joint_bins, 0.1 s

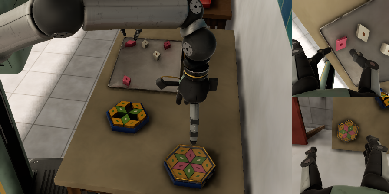R joints 128 29 -141 72 -73 40 34, 630 -339 1092, 0 0 -100, 0 100 0, 126, tips 0 -75 145, 23 74 147, 0 74 147, -23 74 147. L joints 107 72 -126 98 -71 2 -103, 453 488 865, -1 1 -100, 79 -61 -2, 49, tips 0 34 145, 23 -101 131, 0 -33 147, -23 -103 129. Torso joints 739. Base. Camera 489 -1002 1741, 2 76 -65, 100 -3 0

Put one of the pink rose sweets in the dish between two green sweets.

128 128 128 128 128 128 128 255 128 128 128 128 128 128 128 128 128 128 128 128 127 128 128 127 129 128 127 101 128 128 128 128 128 128 128 128 128 128 128 128 128 128 128 128
